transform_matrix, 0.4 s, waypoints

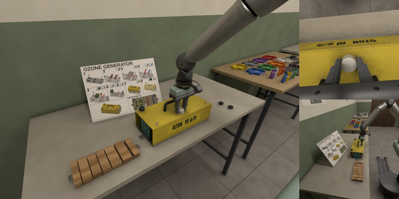R 552 50 116, 0 0 -100, -1 100 0, 31. Base. Camera 129 468 511, 74 -44 -51, -52 -85 -1
matrix: -1.000 -0.009 -0.002 0.552 -0.009 1.000 0.000 0.050 0.002 0.000 -1.000 0.116; gripper: 0.031
base: 0.000 0.000 0.000

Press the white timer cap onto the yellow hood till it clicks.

matrix: -1.000 -0.010 -0.003 0.552 -0.010 1.000 0.001 0.049 0.003 0.001 -1.000 0.102; gripper: 0.000
